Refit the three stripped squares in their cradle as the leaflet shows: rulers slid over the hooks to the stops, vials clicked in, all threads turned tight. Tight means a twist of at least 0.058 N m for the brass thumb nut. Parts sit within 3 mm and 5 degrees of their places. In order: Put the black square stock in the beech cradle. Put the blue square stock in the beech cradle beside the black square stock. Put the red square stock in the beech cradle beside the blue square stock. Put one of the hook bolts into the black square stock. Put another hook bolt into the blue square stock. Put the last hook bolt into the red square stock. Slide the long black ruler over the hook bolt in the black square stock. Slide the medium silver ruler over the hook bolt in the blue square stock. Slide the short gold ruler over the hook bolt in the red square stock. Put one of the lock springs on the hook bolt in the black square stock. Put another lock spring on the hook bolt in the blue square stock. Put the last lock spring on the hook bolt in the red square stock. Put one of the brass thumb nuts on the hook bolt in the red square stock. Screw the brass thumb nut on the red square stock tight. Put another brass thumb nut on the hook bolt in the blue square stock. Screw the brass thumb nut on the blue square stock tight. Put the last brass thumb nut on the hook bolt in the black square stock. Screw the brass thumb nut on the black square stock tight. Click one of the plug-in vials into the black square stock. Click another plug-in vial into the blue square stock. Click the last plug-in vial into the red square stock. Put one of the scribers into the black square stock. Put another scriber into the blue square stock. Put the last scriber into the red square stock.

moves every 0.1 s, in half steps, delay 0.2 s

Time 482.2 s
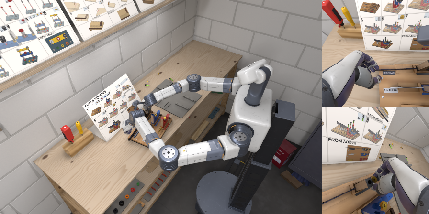C544 R472787538500600500475500597007t515531624i516563625m506544567r491540559l479540554e554732550 L454773487526591533596476490018t515469624i521436625m504437625r488436622l473434610e510723398

R502500500500370500500t501497500i500502500m500500502r500500502l500500502
R502500500500374500500m500499504r499501503l500500503
R500500498498382500500t500499500i500501500r500500504e554496571
R500500500498392500500m500499503r500500503e536490548
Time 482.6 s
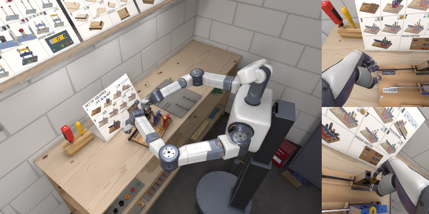C544 R472787538500600500416500554013t515527624i516566625m506544569r491540561l478540555e565731570 L455773487526591533596476490018t515469624i521436625m504437625r488436622l473434610e510723398

R498498500498402502500m500500502r500500502l500500502
R500500502498410502500m500500502r500500502
R498498500498422502500m500501502
R498498502500452502500
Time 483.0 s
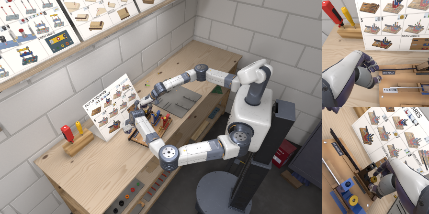C544 R472787538501600500401501487013t515527624i516567625m506543573r490540565l478540558e570731577 L455773487526591533596476490018t515469624i521436625m504437625r488436622l473434610e510723397

Rl501499501
hold
hold
hold
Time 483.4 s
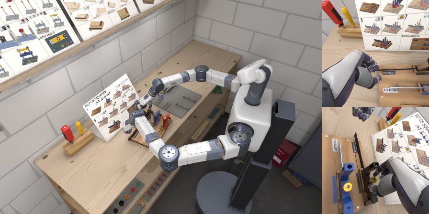C544 R472786538500600500408500460013t515527624i516567625m507543574r490540566l479539560e570732576 L454773487526591533596476490018t515469624i521436625m504437625r488436622l473434610e510723398

hold
R500502500
R502502500
hold
hold
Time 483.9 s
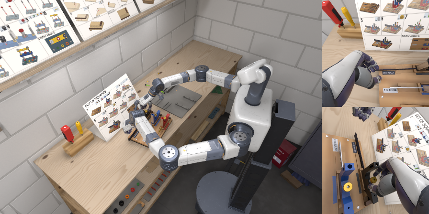C544 R472787538500600500408500460013t515527624i516567625m507543574r490540566l479539560e570732576 L454773487526591533596476490018t515469624i521436625m504437625r488436622l473434610e510723398

hold
R500500500500498500500t500505500i500496500
R500500500500502500500
R500502500500528500500i500496500
R500500500500560500500t500503499i500497499
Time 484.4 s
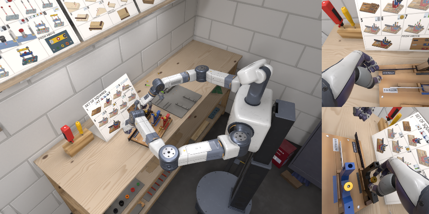C544 R472787538500600500408500460009t515530624i516564625m507543574r490540566l479539560e571732576 L454773487526591533596476490018t515469624i521436625m504437625r488436622l473434610e510723398

R500500500500578500500t500506498i500493498m500500497r500500497l500500498
R500498500500590500500l501500497
R500500500500600500500m500500497r500500497
R498498500500612500500i501495499m500500497r500500497l501500497
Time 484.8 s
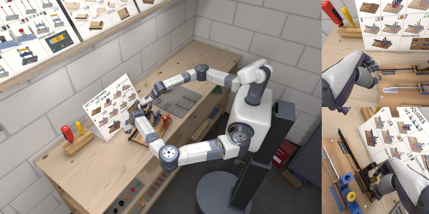C544 R472787538501600500400501505006t515532624i515562625m507544572r490540564l479539558e570730576 L455773487526591533596476490018t515469624i521436625m504437625r488436622l473434610e510723398

R498500498500622500500m500500497
R498500498500628500500m500500497r500500497l500500498e439504403
R500500498502630500500
R500498498502608498500t500503499i500497499r500500499
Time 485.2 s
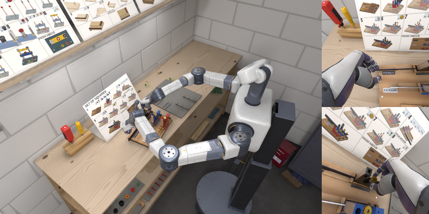C544 R472787538500600499433501574006t515532624i516562625m507544568r491540561l479539555e561731563 L455773487526591533596476490018t515469624i521436625m504437625r488436622l473434610e510723398

R503500496500566498500t500501500i500499500m500500501r500500501l500500501
R502500498500504498500t500498500i500502500
R502500502500436500500t501497500i500503500r500500501e526488568
R501500504500390500500
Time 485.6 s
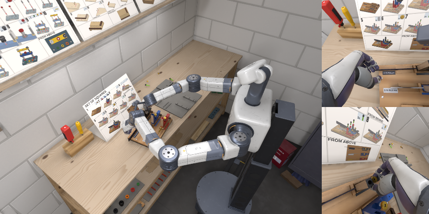C544 R472787537500600500473500596007t514531624i516563625m507544568r491540561l479539555e554732550 L454773487526591533596476490018t515469624i521436625m504437625r488436622l473434610e510723398

R504500503500372500500
R502502498500372500500
R500500498500380500500i500501500m500500501r500500501e555496576
R500500498498388500500t500499500m500500502r500500502l500500502e541486555
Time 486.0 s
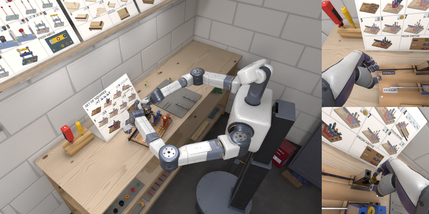C544 R472787538500600501414500550011t515529624i516565625m507544569r491540561l479539555e565731569 L455773487526591533596476490018t515469624i521436625m504437625r488436622l473434610e510723398

R500498500498400500500t500498500i500501500
R500498502498412502500i499501500m500500502r499500502
R498498500498418502500t500502501i500498500m499500504r499501503l500500503
R498500500498442502500i500496500
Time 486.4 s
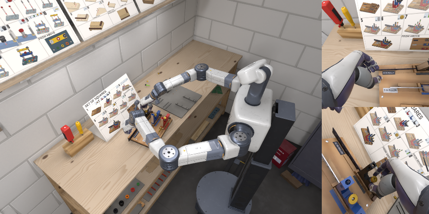C544 R472787538501600501401501485013t515527624i516567625m507544571r491540563l479539557e570729577 L455773487526591533596476490018t515469624i521436625m504437625r488436622l473434610e510723397

Rt500504500
R500500500500516500500
R500500500500552500500i500498500e506508503
R500500500500576500500t500503499i500497499l500500499
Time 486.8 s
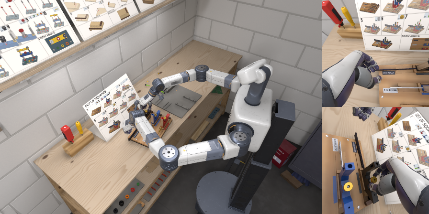C544 R472787538500600500407500464008t515530624i516563625m506544574r490541566l478539560e571731577 L454773487526591533596476490018t515469624i521436625m504437625r488436622l473434610e510723397

R500500500500588500500t500506498i500493498m500500497r500500497l501500497
R500500500500598500500
R500500500500608500500m500500497r500500497l501501497
R500500500502618500500m500500497r500500497l501500497
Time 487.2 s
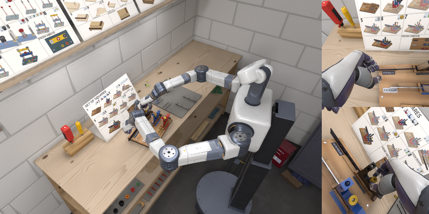C544 R472787538501600500402501519006t515532624i515562625m506544572r490540563l479539557e569732574 L455773487526591533596476490018t515469624i521436625m504437625r488436622l473434610e510723398

R498500500502626500500t501506499m500500497l500500498
R498500498502630500500m500500497r500500497l500500498e435500384
R500500498500618498500t500504499i500497499m500500499r500500499
R502498498502574498500t500501500i500499500m500500501r500500501l501500500
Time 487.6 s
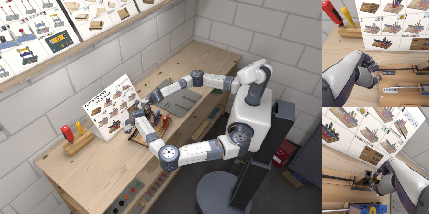C544 R472787538499600499447500585006t515531624i515561625m506544568r490540560l479539554e559734558 L455773487526591533596476490018t515469624i521436625m504437625r488436622l473434610e510723398

R502500498500516498500t500498500i500501500m500500502l501500501
R502500500500448500500t500497500i500503500
R502500502500398500500l500500501e546498602
R504500503500374500500r500500501
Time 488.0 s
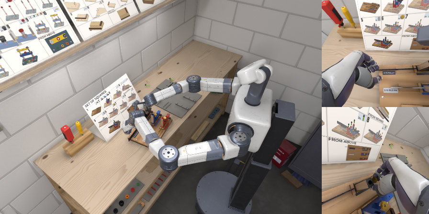C544 R472787538500600500463500593009t515530624i515563625m506544570r490540561l479539555e556733553 L454773487526591533596476490018t515469624i521436625m504437625r488436622l473434610e510722398

R502500500500370500500t500499500i499502500m500500502r500500502l500500502
R500500498500378500500t500499500e556496580
R500500498500386500500t501498500i500502500m500500502r500500502l500500502e544484559
R498498500498396500500t500498500m500500502r500500502l500500502
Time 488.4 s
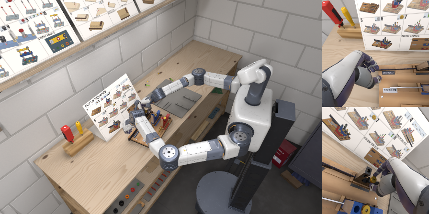C544 R472787538500600501407500536012t515528624i515566625m506544571r490540563l479539557e567733572 L455773487526591533596476490018t515469624i521436625m504437625r488436622l473434610e510723397

R500500502498406502500r500500502
R498498500498414502500t500501500i500499500m500500502r500500502l500500502
R498500500498436502500t500504500i500496500
hold
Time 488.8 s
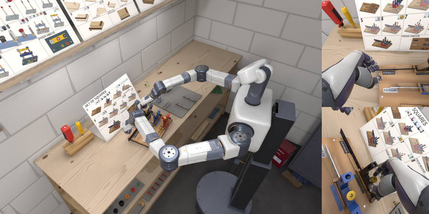C544 R472787538500600501404501473014t515527624i515567625m506544574r490540565l478539559e571732577 L455773487526591533596476490018t515469624i521436625m504437625r488436622l473434610e510723397

R500500500498512500500t500503500i500496500
R500500500500552500500t500501500i500499500
R502500500500578500500t500505499i500494499m500500497r500500498l501500498
R500500500500590500500t501506499i501494498r500500497
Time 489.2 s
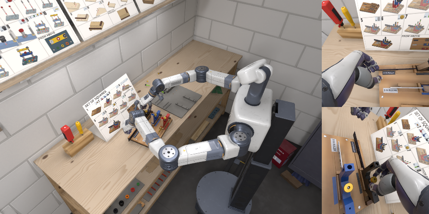C544 R472787538501600500404501473008t515530624i516563625m506544574r490540566l478539560e571733577 L454773487526591533596476490018t515469624i521436625m504437625r488436622l473434610e510723397

R500500500500600500500t501506499i501493498m500500497r500500497l501500497
R498500500500610500500m500500497r500500497
R498498498502618500500m500500497r500500497l500500498
R498498498502626500500m500500497r500500497l500500498e440500407
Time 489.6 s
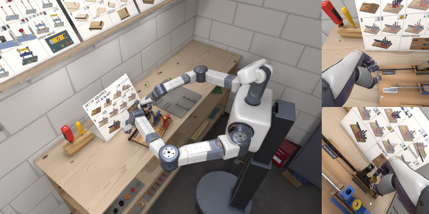C544 R472787538500600499407501536006t515531624i516561625m506544571r490540562l479539557e567732572 L455773487526591533596476490018t515469624i521436625m504437625r488436622l473434610e510723398

R500498498502630500500m500500497r500500497l500500498
R500498498502618500500t500504499i500497499m500500499r500500499
R503500496500574498500t500501500i500499500m500500501r500500501l500500501
R502500498500518498500t500498500i500501500m500500502
